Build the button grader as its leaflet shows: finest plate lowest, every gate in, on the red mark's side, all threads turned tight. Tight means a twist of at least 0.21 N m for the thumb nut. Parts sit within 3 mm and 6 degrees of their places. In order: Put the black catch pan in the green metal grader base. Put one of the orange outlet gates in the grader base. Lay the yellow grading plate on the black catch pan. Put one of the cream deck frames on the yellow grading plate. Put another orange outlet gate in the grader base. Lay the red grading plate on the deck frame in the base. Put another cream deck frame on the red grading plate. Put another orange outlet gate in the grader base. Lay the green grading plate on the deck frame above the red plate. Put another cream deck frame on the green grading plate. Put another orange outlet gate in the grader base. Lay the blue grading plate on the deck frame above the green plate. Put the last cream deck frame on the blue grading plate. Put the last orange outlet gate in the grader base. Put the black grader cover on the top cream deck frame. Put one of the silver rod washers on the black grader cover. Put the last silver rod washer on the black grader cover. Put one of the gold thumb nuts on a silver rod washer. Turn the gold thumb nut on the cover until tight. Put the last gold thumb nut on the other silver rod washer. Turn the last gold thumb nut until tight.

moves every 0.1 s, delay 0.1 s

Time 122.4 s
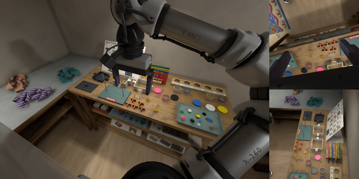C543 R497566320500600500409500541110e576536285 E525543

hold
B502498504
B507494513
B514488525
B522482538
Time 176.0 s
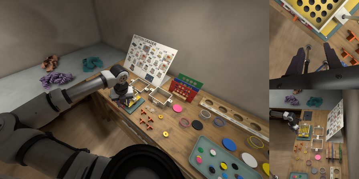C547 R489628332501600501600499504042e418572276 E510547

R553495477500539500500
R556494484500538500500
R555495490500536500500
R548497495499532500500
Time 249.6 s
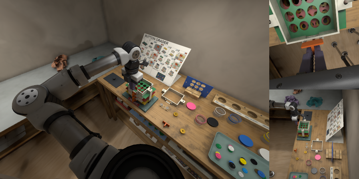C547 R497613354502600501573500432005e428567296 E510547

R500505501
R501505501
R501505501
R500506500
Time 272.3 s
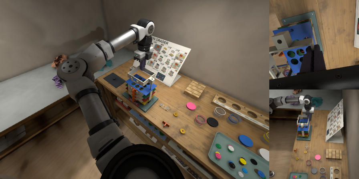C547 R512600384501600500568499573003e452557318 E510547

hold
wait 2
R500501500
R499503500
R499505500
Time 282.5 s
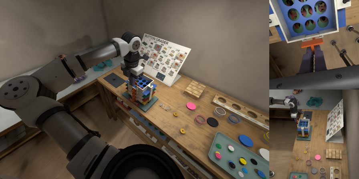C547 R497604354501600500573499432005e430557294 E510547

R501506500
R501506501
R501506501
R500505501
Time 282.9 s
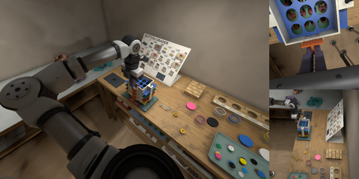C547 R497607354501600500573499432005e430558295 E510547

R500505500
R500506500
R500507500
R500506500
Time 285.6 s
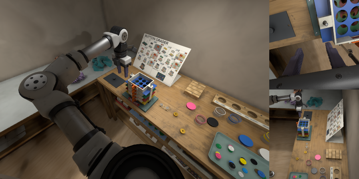C547 R478605383501600499573499432050e438559306 E510547

R464500555
R466502552501500500500
R469507548
R476519538
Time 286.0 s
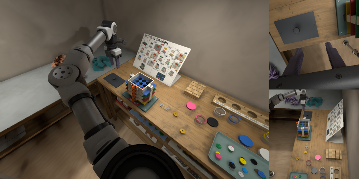C547 R464605405502600499573498432050e452562319 E510547

R483533527
R489548516
R495557508
R499552502
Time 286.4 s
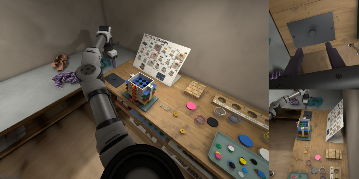C547 R457621415501600500573499432050e459571325 E510547

R500539500
R500524500
R500515500
R500507501
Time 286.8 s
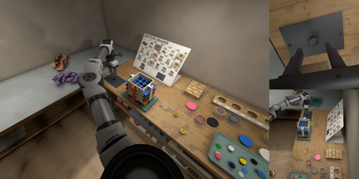C547 R457635415501600500573499432050e457576325 E510547

R500503500
hold
hold
R501506500
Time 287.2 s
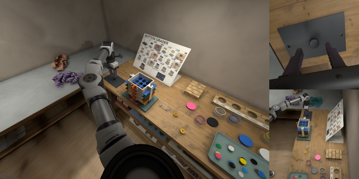C547 R457637415501600500573499432050e457577325 E510547

R501512500
R500518500
R500520500501499500500
R500520500
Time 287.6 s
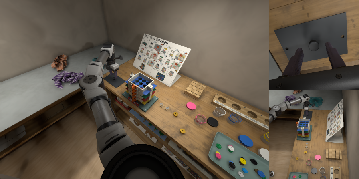C547 R457642415501600500573499432050e457580325 E510547

R500517500500500500500
R500509500
R500503500
hold
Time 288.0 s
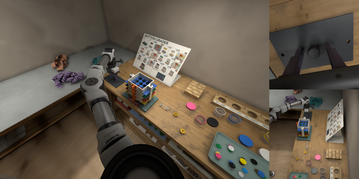C547 R458648415501600500574500432050e457583325 E510547

R500500500500500500460
R500501500500500500460
R500500500500500500460
R500500500
hold
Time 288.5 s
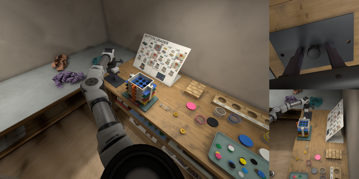C547 R457648415501600501574500432048e457583325 E510547

R500500500500500500460
hold
hold
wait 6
R500489500
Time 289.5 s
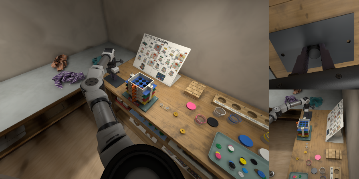C547 R457648415501600501574500432025e457583325 E510547

R500475500
R500457500
R500444500
R500437500
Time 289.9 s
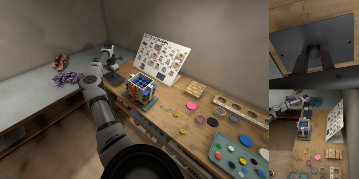C547 R457639415501600501574500432025e457578324 E510547

R502437498
R508442494
R514449488
R521459481
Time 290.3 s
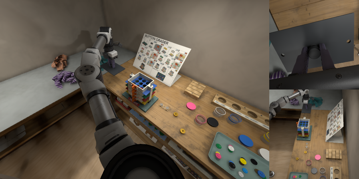C547 R459610413501600501573500432025e457563323 E510547

R529467474
R538476466
R544483461
R547487458
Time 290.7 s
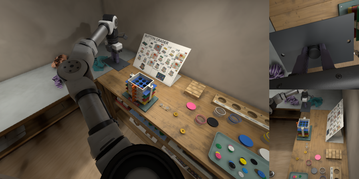C547 R473597402500600501573501432025e448556315 E510547

R548488457
R548488457e491493490
R546490460
R532500473
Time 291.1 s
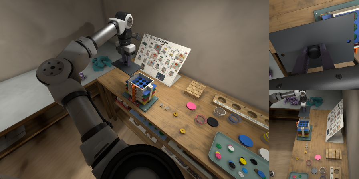C547 R492592384500600501573501432025e444552309 E510547

R516510486
R505512495
R502508498
R501503499
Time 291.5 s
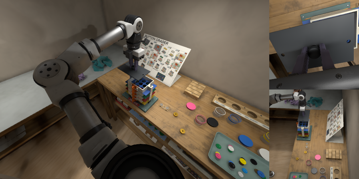C547 R499595378501600500573500432025e443554309 E510547

hold
hold
R505501496
R510502491
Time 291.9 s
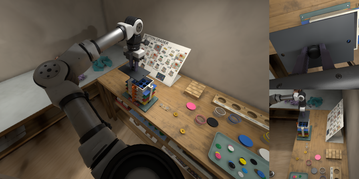C547 R499596378501600500574499432025e443554309 E510547

R517503484
R521504480
R520506482499500500500
R515507487
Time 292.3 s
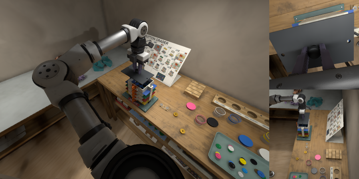C547 R507598371501600501573500432025e443553309 E510547

R509506492
R505503495
R503501497
hold
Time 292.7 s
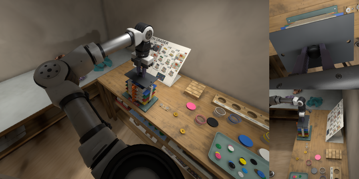C547 R510600368501600500574499432025e443554309 E510547

hold
hold
R500501500
R499503500
R499505500
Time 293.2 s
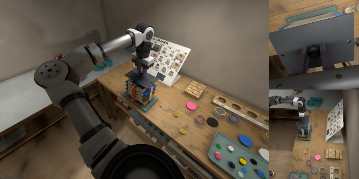C547 R510600368501600500573499432025e443554309 E510547

R500506500
R500505500
hold
R500500500
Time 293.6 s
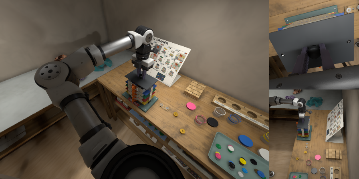C547 R510602368501600500573499432025e442555309 E510547

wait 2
R500503500501501500500
R500506500
R500508500
R501508500
